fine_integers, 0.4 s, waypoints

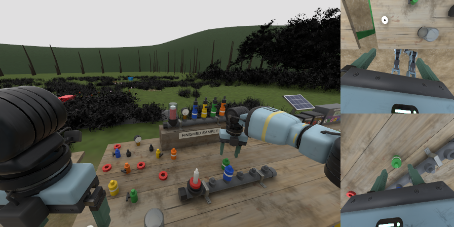R 672 -293 102, 0 -1 -100, -28 -96 1, 56. L 336 180 235, 0 0 -100, 0 -100 0, 110. Base. Camera 217 0 498, 93 0 -37, 0 -100 0
67238,-29307,10185,31003,-4481,-38,5598,33613,18023,23541,31404,5,0,11000,0,0,0

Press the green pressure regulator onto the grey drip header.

67253,-29152,9345,30999,-4467,-29,5598,33656,18037,23490,31401,8,-9,11000,4,2,0
